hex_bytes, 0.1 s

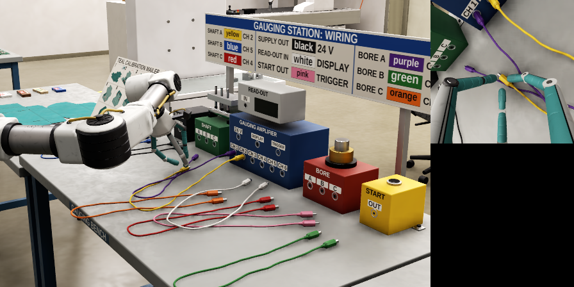R -100 560 1723, 32 83 46, -47 56 -68, 23, tips 0 -18 199, 15 9 199, -16 9 199. Base. Camera 1447, 0 28 96, 100 1 0

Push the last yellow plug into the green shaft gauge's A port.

807826830800800800F558007708358BE87284F74287284F800800800
